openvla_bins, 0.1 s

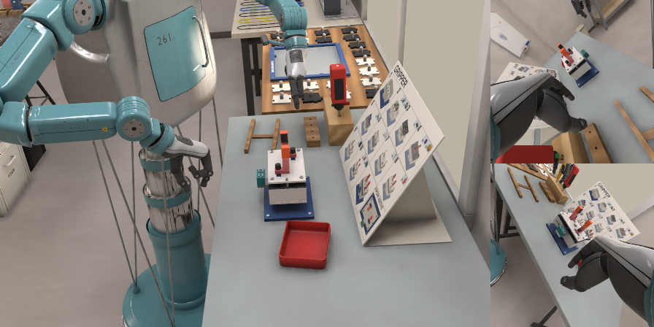R -110 45 1212, 9 86 51, 91 -27 30, 12, tips 15 28 124, 15 66 125, 6 44 74. L 140 -179 1546, 9 86 51, -5 -51 86, 31, tips 15 -15 125, 15 -79 126, 6 -44 75. Base. Camera 1599, -9 -86 -51

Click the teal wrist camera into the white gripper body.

128 128 128 128 128 128 33 128 128 128 128 128 128 128 128 128 131 125 132 128 128 128 83 128 128 128 128 128 128 128 128 128 128 128 128
